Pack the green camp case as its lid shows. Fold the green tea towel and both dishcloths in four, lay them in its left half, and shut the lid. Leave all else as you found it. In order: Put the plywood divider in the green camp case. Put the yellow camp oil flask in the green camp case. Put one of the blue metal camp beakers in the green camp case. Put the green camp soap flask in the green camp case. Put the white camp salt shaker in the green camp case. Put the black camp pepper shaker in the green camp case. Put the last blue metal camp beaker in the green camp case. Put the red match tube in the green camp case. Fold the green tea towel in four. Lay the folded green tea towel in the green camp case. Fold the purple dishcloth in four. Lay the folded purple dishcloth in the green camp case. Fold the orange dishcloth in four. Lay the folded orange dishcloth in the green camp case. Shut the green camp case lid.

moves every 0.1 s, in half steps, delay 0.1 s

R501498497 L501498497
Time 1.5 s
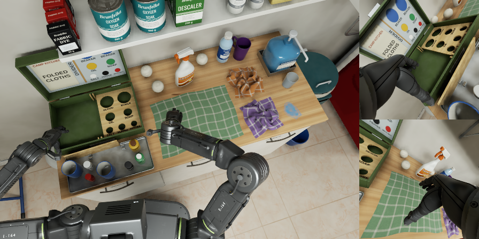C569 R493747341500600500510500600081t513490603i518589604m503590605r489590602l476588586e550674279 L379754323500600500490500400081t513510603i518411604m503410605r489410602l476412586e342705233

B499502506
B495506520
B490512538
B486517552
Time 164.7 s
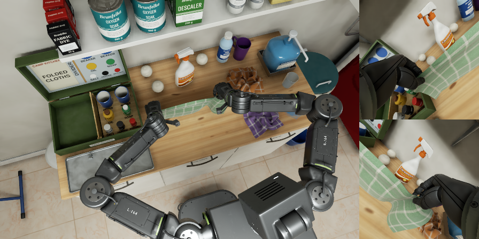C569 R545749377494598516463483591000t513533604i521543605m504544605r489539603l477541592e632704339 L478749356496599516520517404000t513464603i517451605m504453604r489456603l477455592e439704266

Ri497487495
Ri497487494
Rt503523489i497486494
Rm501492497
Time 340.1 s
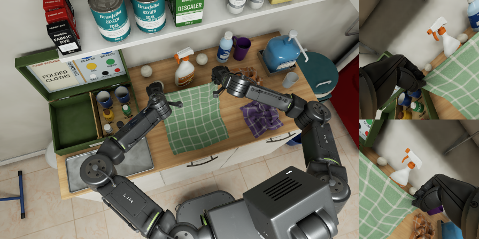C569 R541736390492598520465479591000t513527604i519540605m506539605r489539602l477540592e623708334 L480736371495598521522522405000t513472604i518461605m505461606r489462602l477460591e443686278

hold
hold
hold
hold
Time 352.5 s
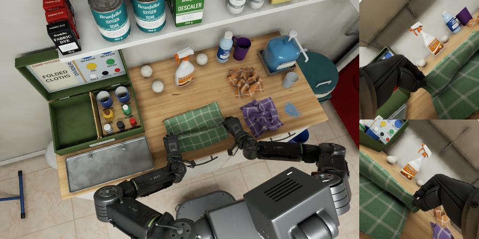C569 R557779354476584549465445576000t513528604i519540605m502537605r489539602l477540592e647733303 L496779335491584554513555418000t513472604i518461605m505461606r489462602l477460591e444719260

R508524472 L508524472
R506518479 L506518479
R504510488
hold
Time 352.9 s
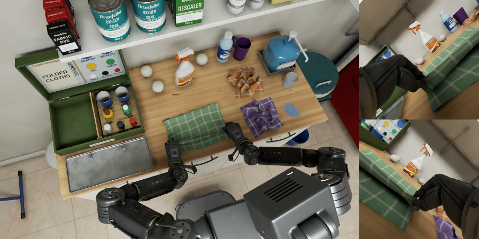C569 R558783349476584549465445576000t513528604i519540605m502537605r489539602l477540592e648735300 L497783331491583554513555418000t513472604i518461605m505461606r489462602l477460591e445722258

R501500497
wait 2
R499484509499500498500 L496484508497500499500
R494468521 L494468519496500499500
R490448533497502497500 L490448533495498497500
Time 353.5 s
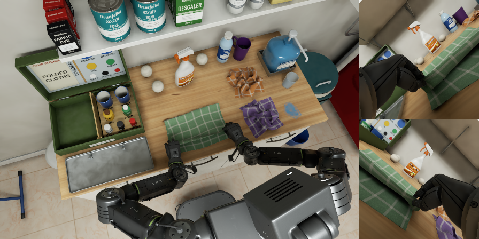C569 R558782350477584549465446576000t513528604i519540605m502537605r489539602l477540592e648735299 L497782331491584554514554417000t513472604i518461605m505461606r489462602l477460591e445722258

R486436540494504496500e492476540 L487436542493498498500
R486428547492504496500 L486428547493498498500
R485426549492502496500 L487426549491498499500e486452528
R485428549492502496500 L487426549491498499500e488452529
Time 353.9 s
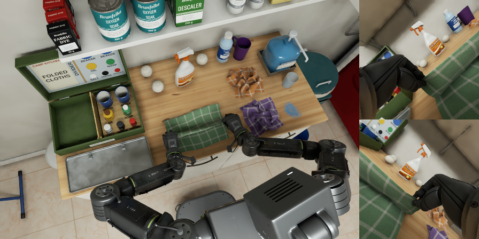C569 R555772358480586546465449579000t513528604i519540605m502537605r489539602l477540592e646731305 L495772339491586550515550415000t513472604i518461605m505461606r489462602l477460591e443716260

R485428549494502496500 L485428551491496499500e491452530
R482434554492504496500 L483434556491496499500
R480440561491504497500 L481440563491496499500
R480448568491504497500 L480446568491496499500
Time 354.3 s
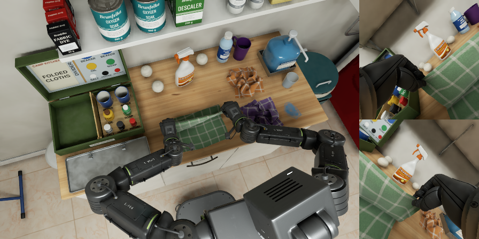C569 R552760367483589543465454582000t513528604i519540605m502538605r489539602l477540592e643726313 L492760348491589545517545413000t513472604i518461605m505461606r489462602l477460591e441708266

R479450570491504497500 L479450570491496497500
R479454570491504497500e459470547 L479452572491496497500e511460541
R479458570491504497500 L478454573491498497500e514458542
R479468572492502496500 L478464575491498499500
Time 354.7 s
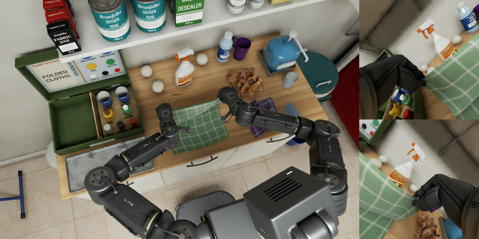C569 R548752379486592537466460585000t513528604i519540605m502538605r489539602l477540592e637722321 L488751361492592539520540410000t513472604i518461605m505461606r489462602l477460591e442702272

R479480570495500497500 L477478577
R479492570495500497500 L476490580496500499500
R480500568 L476496580496500499500
R482514561 L478512568500500500500
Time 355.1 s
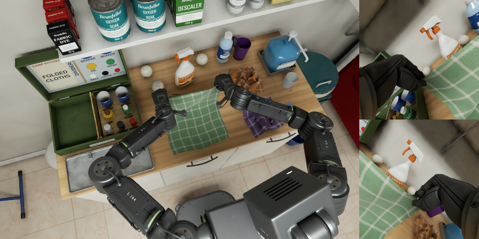C569 R544749392488593533466465587000t513528604i519540605m502538605r489539602l477540592e629718327 L484748375492594534521535409000t513472604i518461605m505461606r489462602l477460591e446697279

R487526549504500501500 L484528554e531510530
R490540535507500502500 L488544535507500502500
R494546525509500503500 L491550524509500501500
R497550511509500503500 L496554508511500503500
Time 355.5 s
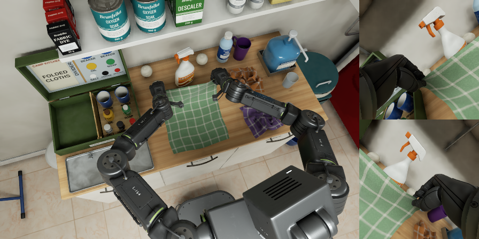C569 R542754401487593535466463586000t513528604i519540605m502538605r489539602l477540592e623718329 L481753385492593535521536409000t513472604i518461605m505461606r489462602l477460591e451698285

R501550497510500505500 L502554493511500503500
R506544475510500505500e508530479 L510548472511500503500
R512534458510500505500e521528474 L513538456511500503500
R516526446509500503500e529526472 L517528442511500503500
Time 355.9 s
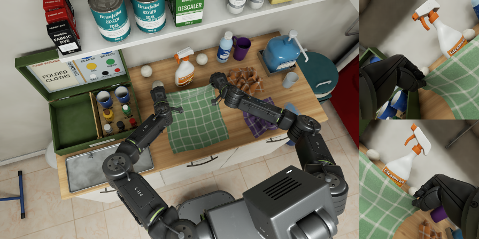C569 R542762401485590540467457584000t513528604i519540605m502538605r489539602l477540592e622724326 L481762384491591541520542412000t513472604i518461605m505461606r489462602l477460591e453706284

R519522443509500503500e530528469 L517524437509500503500
R519520441508500504500e532526469 L519520437507500502500
R519520441507498502500e532522469 L520520439506502500500
R518520439505498503500e532518469 L520518439506502500500
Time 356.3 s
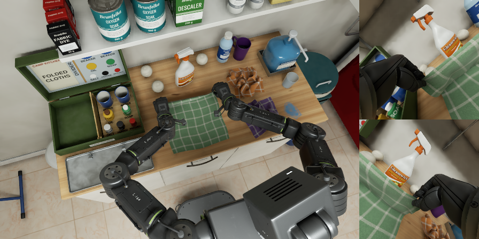C569 R545766391483588545468452582000t513528604i519540605m502538605r489539602l477540592e627728321 L484767373489588546519547414000t513472604i518461605m505461606r489462602l477460591e450712277

R518520439504498501500 L519518437504504501500
R518520439505498503500 L519516437504504501500e486512471
R520518439 L519518435504502501500e488514470
R520518439505496503500 L519518437504502501500e491514471
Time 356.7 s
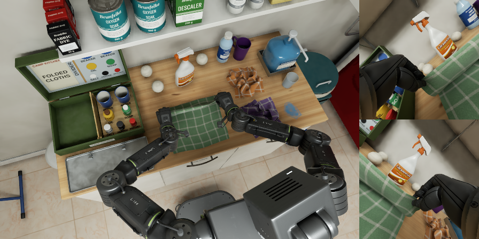C569 R548770381481586547467449580000t513528604i519540605m502538605r489539602l477540592e633732315 L487770363490586549518550415000t513472604i518461605m505461606r489462602l477460591e447715271

R519520441 L517520437504502501500e493516471
R519522441504496501500 L518520439504504501500
R517524444 L517522442
R517524444503498501500 L517524444503502501500
